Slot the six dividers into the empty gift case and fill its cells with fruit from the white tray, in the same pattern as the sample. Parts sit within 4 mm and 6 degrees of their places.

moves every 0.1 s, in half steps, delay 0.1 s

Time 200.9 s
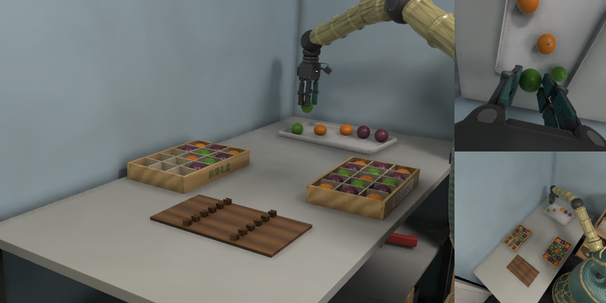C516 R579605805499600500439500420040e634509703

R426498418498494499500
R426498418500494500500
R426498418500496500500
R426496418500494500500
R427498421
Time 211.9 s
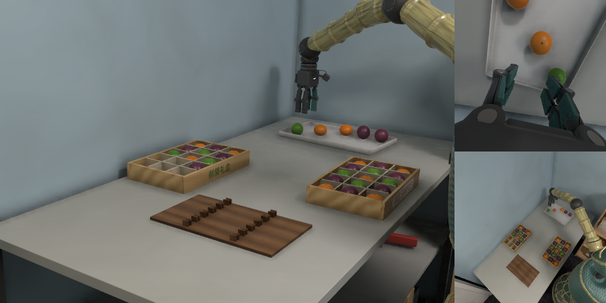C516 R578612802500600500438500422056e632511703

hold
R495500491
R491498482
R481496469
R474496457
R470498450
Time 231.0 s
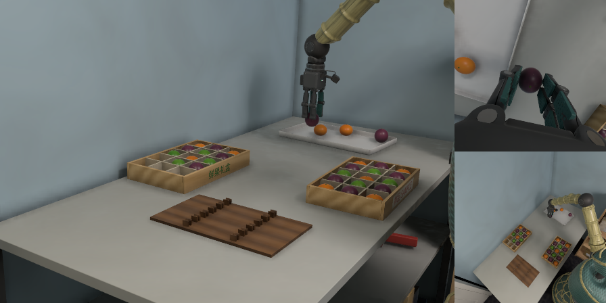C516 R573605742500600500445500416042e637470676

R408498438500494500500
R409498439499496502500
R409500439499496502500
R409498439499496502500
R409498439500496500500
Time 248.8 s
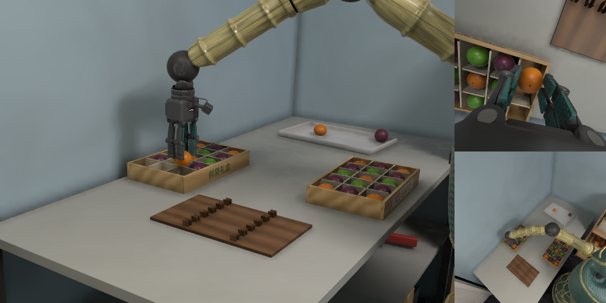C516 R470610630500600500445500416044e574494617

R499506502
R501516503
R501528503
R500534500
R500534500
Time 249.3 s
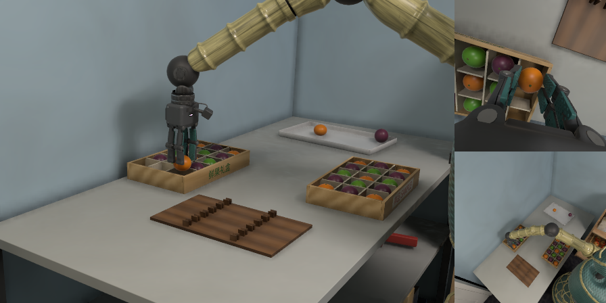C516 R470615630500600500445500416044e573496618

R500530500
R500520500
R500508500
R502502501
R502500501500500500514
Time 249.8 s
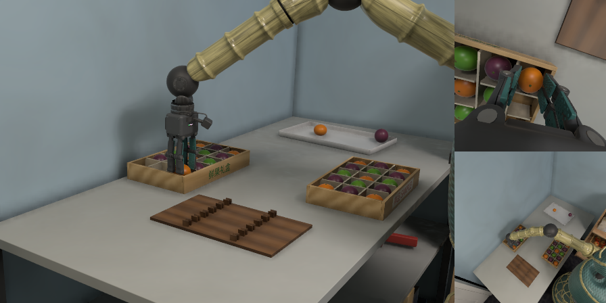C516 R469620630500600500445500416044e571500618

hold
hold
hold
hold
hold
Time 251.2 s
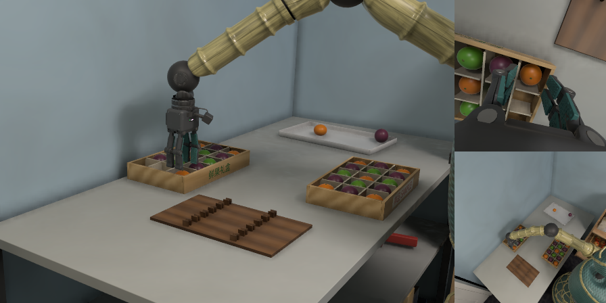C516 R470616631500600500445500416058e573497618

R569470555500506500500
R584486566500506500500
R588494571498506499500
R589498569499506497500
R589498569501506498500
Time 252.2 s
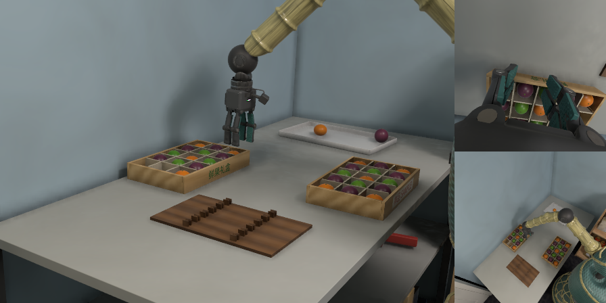C516 R512608664499600500437499422058e599472638

R588498571501506498500
R590500572501506498500
R589498569500506500500
R587498568500506500500
R587498568501506498500
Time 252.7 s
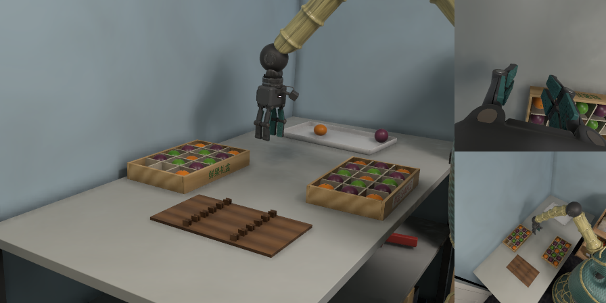C516 R536608683499600500432499426058e613465648

R589500569499506497500
R589500569501506498500
R589500569501508498500e558492541
R587500568501508498500e558494541
R586498570500506500500e558494536
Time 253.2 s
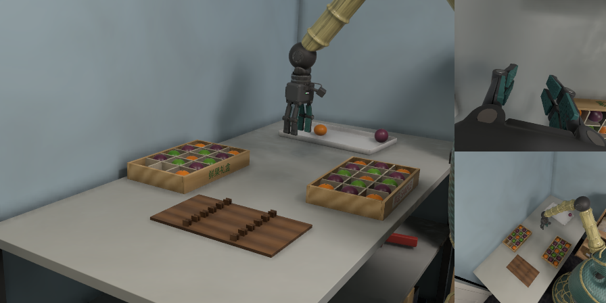C516 R560608701500600500428500431058e629462659

R588500571501506498500e557496534
R589500569501506498500e558498532
R588500566501506498500e556500531
R587498568501506498500
R589498569501508498500
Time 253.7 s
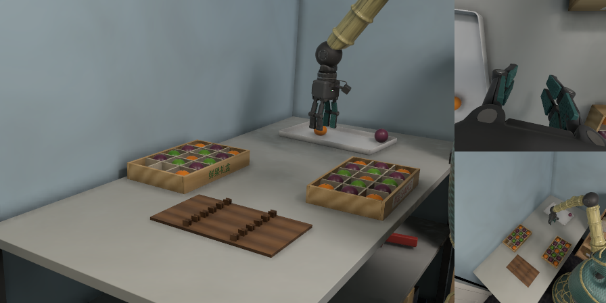C516 R583608720500600500424499435058e646462670

R589500569500506500500
R586498570502506501500
R586498570503506499500
R587498568501506498503
R587498568501506498503
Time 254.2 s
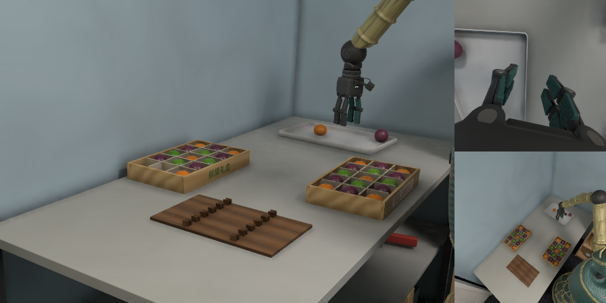C516 R605608737499600500421499439058e662463678

R589500569501508498503e558516527
R582500565501506498500
R575500560501506498500
R567498554
R562500547503504499500
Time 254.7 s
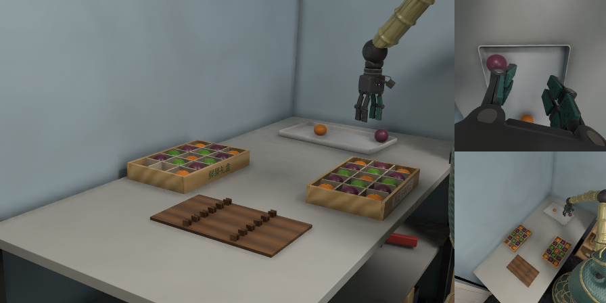C516 R630608757500600499417500444061e677468685

R552502540500504500500
R544504534500504500500
R534506527
R525508518503502499500
R515506511
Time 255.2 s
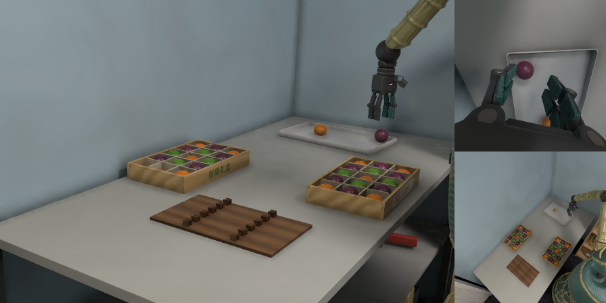C516 R644610768499600499415499447061e685472689

R507506503
R502504501
hold
hold
hold
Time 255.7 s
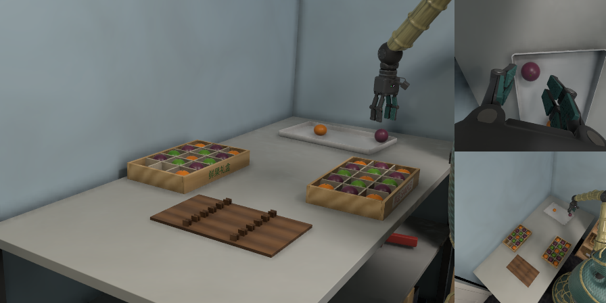C516 R646611770500600500415500447061e686473690

hold
hold
R499498497
hold
R499498497
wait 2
R501508498
R501518498
R501534498
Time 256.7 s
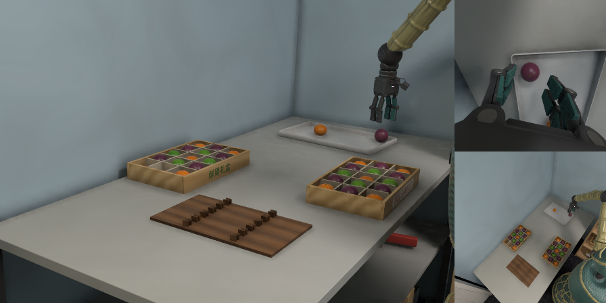C516 R646612770500600500415500447061e685473690

R500544500
R500544500e498526523
R501536498
R501522498500500500500
R499512497
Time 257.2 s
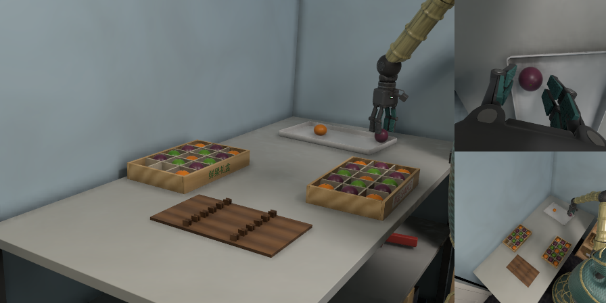C516 R646623770500600500415500448061e684478695

hold
R499500497
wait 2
R501498498500500500479
R501498498
hold
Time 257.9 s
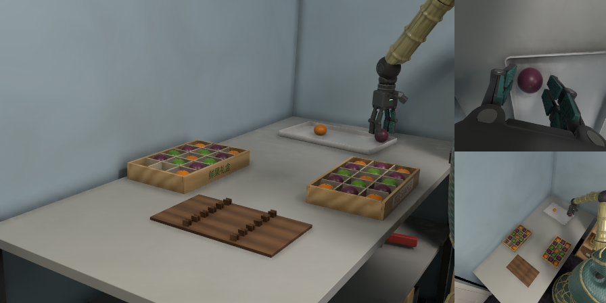C516 R646624770500600500415500448058e684479696

hold
hold
R498498499500500500497
hold
hold
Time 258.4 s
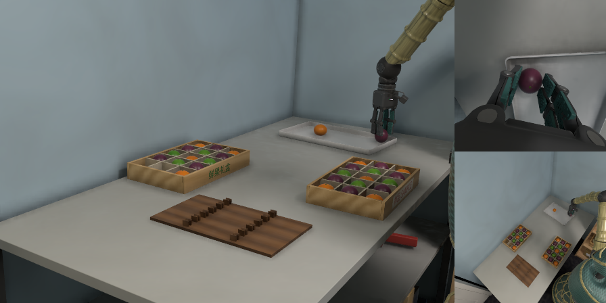C516 R646624770500600500415500448042e684479696

hold
R501488498
R501476498
R499452497
R494434495
R475424484
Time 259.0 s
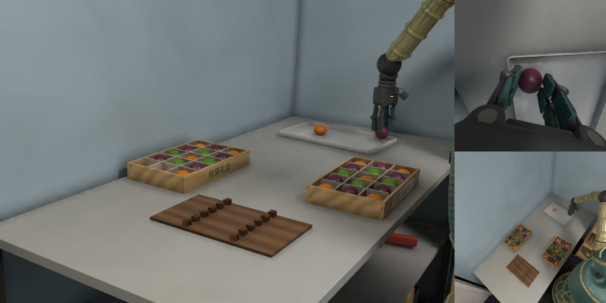C516 R646619770500600500415500448042e685477694

R451428468500498500500
R428452450500496500500
R414476439500494500500e458474471
R408492437500494500500e451482477
R408498437500494500500e446486479
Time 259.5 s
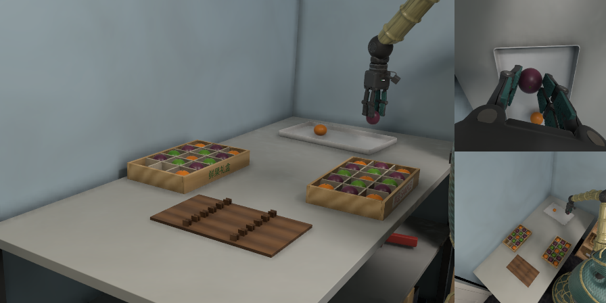C516 R632605760500600500416500445042e678467684

R408498437500494500500
R407498436500492500500
R408498437499494502500
R408498437497494501500
R410498437497494501500
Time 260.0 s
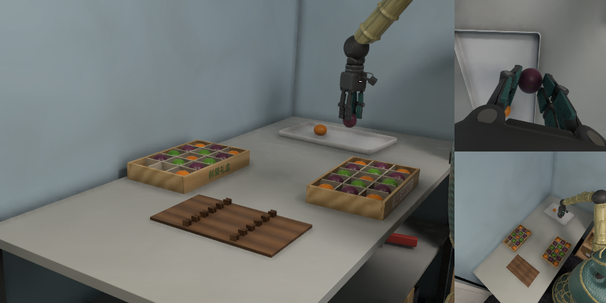C516 R609605745501600501419501441042e662463678

R408498437499494502500
R408498437500494500500
R408498437500494500500
R408500437499494502500e449502476
R410500437499494502500e451504477
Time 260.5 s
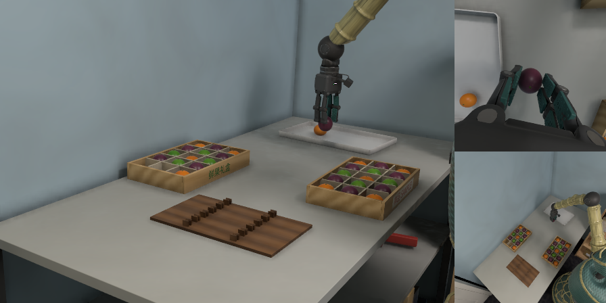C516 R582605726501600500423501436042e645462670

R410498437499494502500e446504474
R408498437500494500500e443506471
R408498437500494500500e446508470
R410500437499494502500e444510469
R409498439499494502500e444512469
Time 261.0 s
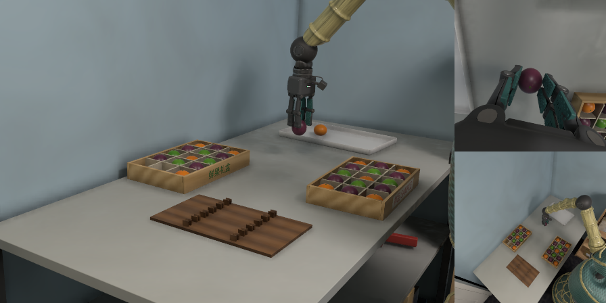C516 R558605709501600500427501432042e629464662

R409500439499494502500
R410500437499492502500
R410500437499494502500
R408498437502494501500
R408498437502494501500
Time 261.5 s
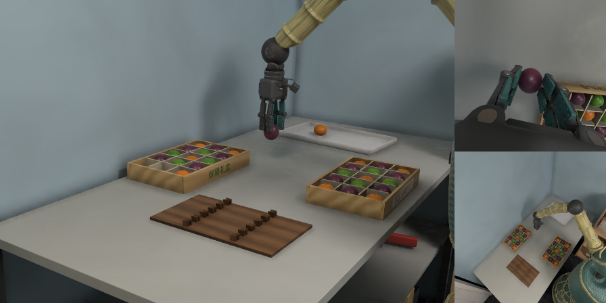C516 R536605694501600500431500428042e614468653

R408498437499494502500
R409500439499494502500
R411500440500494500500
R408500437500494500500
R408498437499494502500
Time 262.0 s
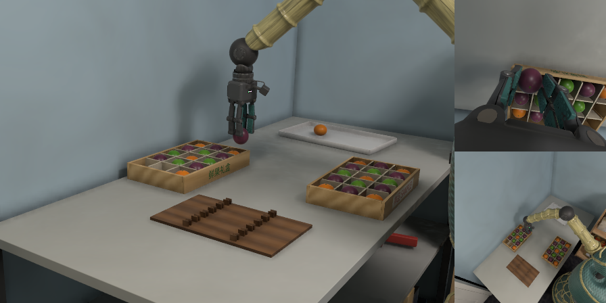C516 R509605675501600500435501424042e598475642

R410500437499494502500
R411500440499494502500
R408500437499494502500e452546471
R408500437502494501500e452550471
R412500438502494501500e451554468
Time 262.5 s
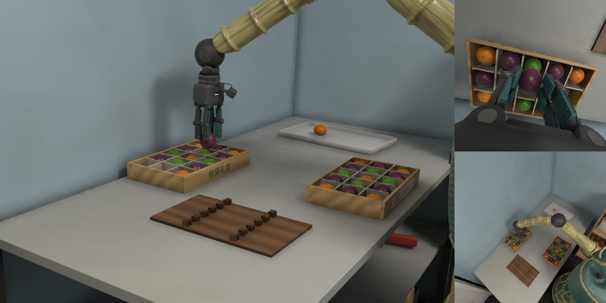C516 R486605660501600500439500421042e584486633

R417500443499494502500e454556467
R425502449499494502500e458554471
R437506457
R446510463499496502500
R460514472
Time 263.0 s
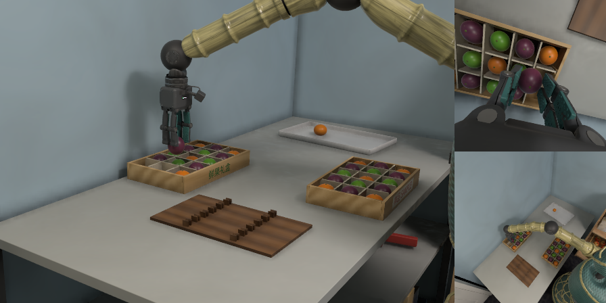C516 R463605644501600500444500417042e572501625

R472514480
R485512489
R494510495
R497506501
R500502500502498501500
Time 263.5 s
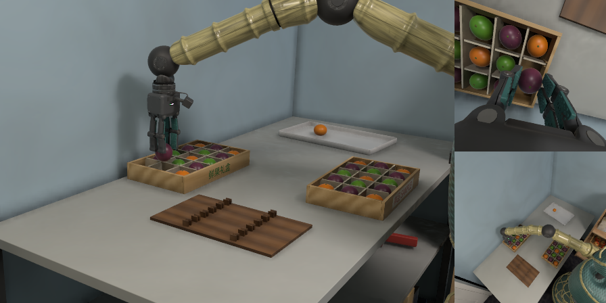C516 R456609639500600500445500417042e567509622

hold
R501498498500500500500
hold
hold
hold
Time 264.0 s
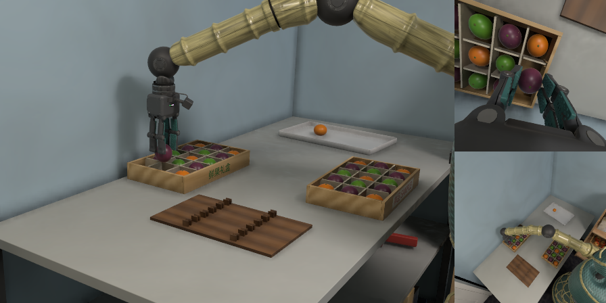C516 R456609639500600500445500416042e567509622

R501506498
R501516498
R501530498
R501538498
R501540498
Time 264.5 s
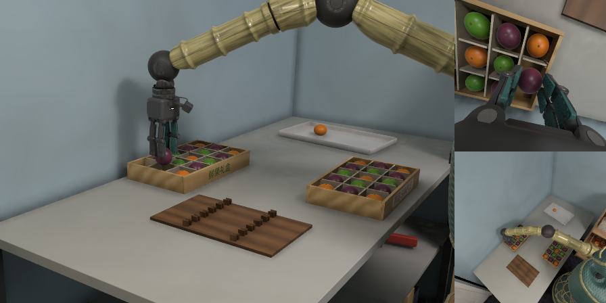C516 R456612639500600500445500416042e566511622

R501532498
R500520500
R500510500
hold
R501502498500500500513
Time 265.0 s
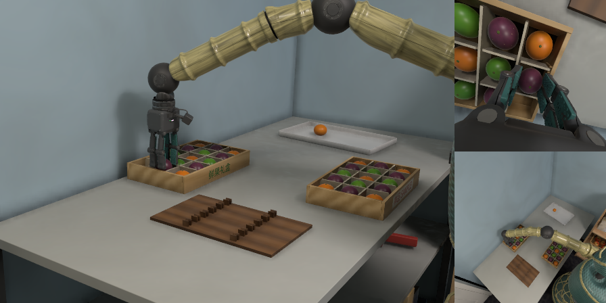C516 R456620639500600500445500416042e565515622

hold
hold
hold
hold
hold
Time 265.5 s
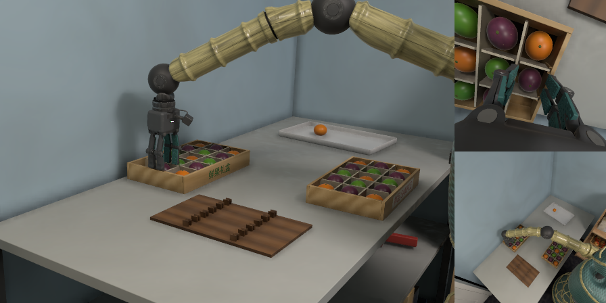C516 R456620638500600500445500416055e565515622

hold
hold
R501500503
hold
hold
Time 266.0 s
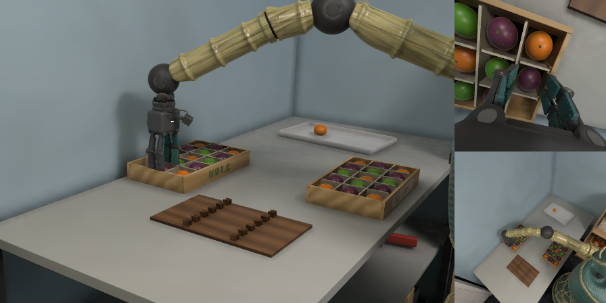C516 R456620639500600500445500416055e565515622

hold
hold
hold
hold
hold
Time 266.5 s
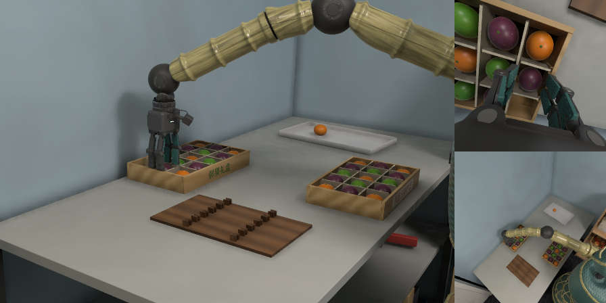C516 R456620639500600500445500416055e565515623

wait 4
R500488500
R500476500
R505458504
R512446512
R534450536
R556468560500502500500
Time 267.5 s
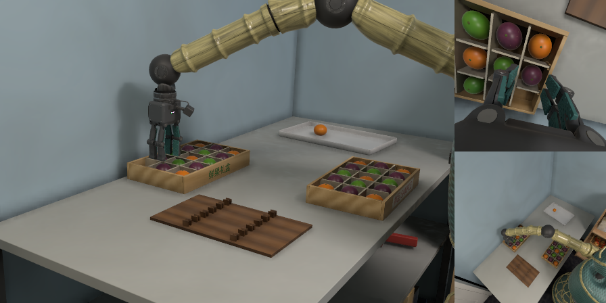C516 R457612640500600500445500416055e567510623

R568484576
R572494581
R573498579
R573498579501502498500
R574498582
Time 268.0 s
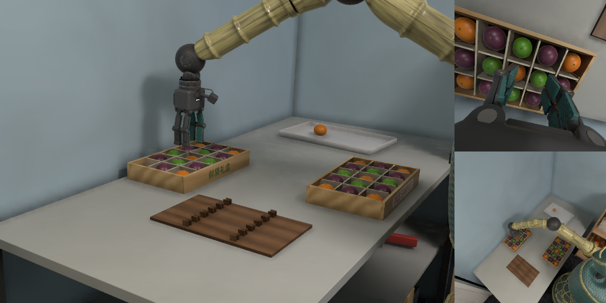C516 R474608659500600500445500417055e578495634

R574498582500502500500
R574500582e548474558
R573498579500502500503
R573500579
R573498579501502498500
